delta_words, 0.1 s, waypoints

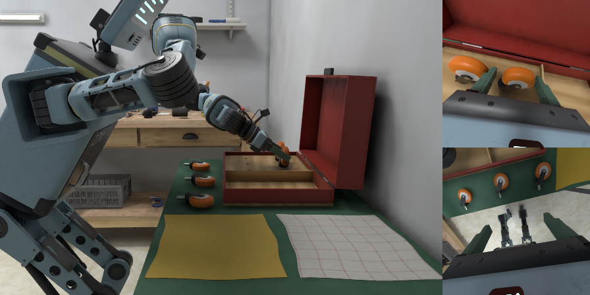R -141 77 1083, 0 100 0, 2 0 -100, 110. L 214 267 1221, 84 54 -1, -1 1 -100, 79. Base. Camera 1150, 0 19 98, 100 0 0

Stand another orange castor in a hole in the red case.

R left 1 down 1 tipaway 0 L down 1 tipaway 0 open 1 B499499500
